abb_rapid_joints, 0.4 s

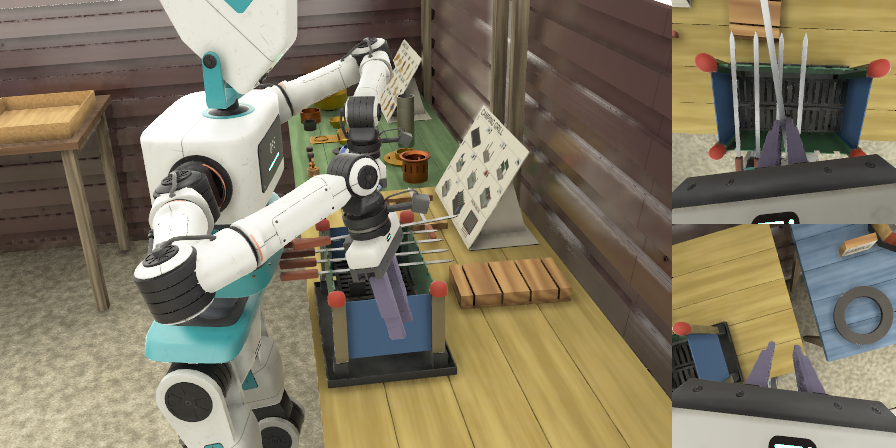R joints 103 78 -86 124 -89 93 58, 405 -340 274, 24 0 -97, -20 -98 -5, 34. L joints 109 28 -97 124 -75 84 116, 322 74 237, 1 1 -100, 38 -92 -1, 9. Torso joints 394. Base. Camera 461 -1336 920, -13 90 -43, 99 12 -6
T_ROB_R: MoveAbsJ [103.4,78.3,-86.5,124.2,-88.6,92.6,58.0], vmax, fine, tool0;
T_ROB_R: g_MoveTo 33.7;
T_ROB_L: MoveAbsJ [109.0,27.9,-96.8,123.6,-75.3,83.6,116.4], vmax, fine, tool0;
T_ROB_L: g_MoveTo 9.1;
Set_torso [393.8];
Set_base [0.0,0.0,0.0];

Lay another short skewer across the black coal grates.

T_ROB_R: MoveAbsJ [103.5,78.3,-86.4,124.1,-88.4,92.7,58.0], vmax, fine, tool0;
T_ROB_L: MoveAbsJ [105.1,11.6,-97.3,114.7,-78.6,80.1,113.3], vmax, fine, tool0;
T_ROB_L: g_MoveTo 0.1;
Set_torso [392.6];
